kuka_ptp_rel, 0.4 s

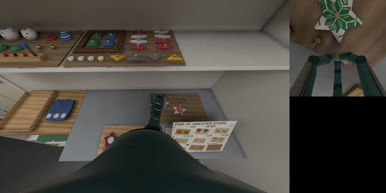R joints 14 21 67 14 -50 159, 555 -97 49, 0 0 -100, -100 -4 0, 12, tips 0 -15 152, 13 7 152, -12 7 152. Torso joints 795. Base. Camera 101 0 878, 56 0 -83, 1 -100 0

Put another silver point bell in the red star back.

PTP_REL {A1 -0.05, A2 -0.25, A3 0.92, A4 -0.17, A5 -0.63, A6 0.27}
GRIP(0.0)
